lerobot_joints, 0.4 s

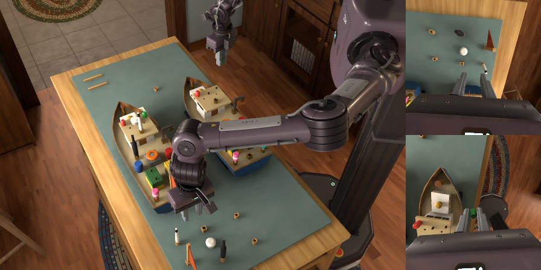R joints 110 24 -115 94 -72 17 16, 503 -105 196, 0 0 -100, -61 -80 0, 15. L joints 112 61 -129 65 -76 17 40, 507 530 175, 0 0 -100, 80 61 0, 30. Torso joints 823. Base. Camera 382 1089 1135, 11 -66 -75, -99 -15 -1
{"right_j1.pos": 110.4, "right_j2.pos": 24.5, "right_j3.pos": -115.3, "right_j4.pos": 94.3, "right_j5.pos": -72.2, "right_j6.pos": 17.1, "right_j7.pos": 15.7, "right_grip.pos": 14, "left_j1.pos": 112.2, "left_j2.pos": 61.3, "left_j3.pos": -128.9, "left_j4.pos": 65.4, "left_j5.pos": -76.3, "left_j6.pos": 17.5, "left_j7.pos": 40.0, "left_grip.pos": 27, "t1.pos": 823.1, "forward.pos": 0.0, "left.pos": 0.0, "turn_left.pos": 0.0}

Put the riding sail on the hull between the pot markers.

{"right_j1.pos": 108.8, "right_j2.pos": 11.4, "right_j3.pos": -113.0, "right_j4.pos": 85.6, "right_j5.pos": -72.2, "right_j6.pos": 19.7, "right_j7.pos": 20.9, "right_grip.pos": 8, "left_j1.pos": 108.0, "left_j2.pos": 57.1, "left_j3.pos": -131.8, "left_j4.pos": 48.2, "left_j5.pos": -75.7, "left_j6.pos": 24.6, "left_j7.pos": 28.1, "left_grip.pos": 27, "t1.pos": 822.1, "forward.pos": 0.0, "left.pos": -0.2, "turn_left.pos": 0.0}
